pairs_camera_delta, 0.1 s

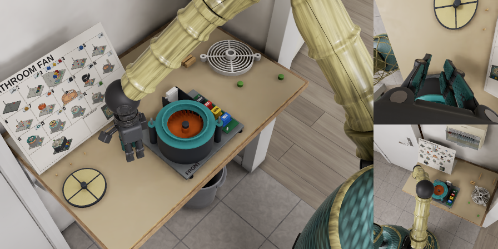R -154 70 1204, 0 59 81, -39 -74 54, 30. Base. Camera 2008, 0 -60 -80

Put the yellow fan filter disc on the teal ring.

position x=-47 y=+21 z=+5 rotation rx=-0.3 ry=+0.7 rz=+1.8 | base forward=+0 left=+0 turn_left=+0.0
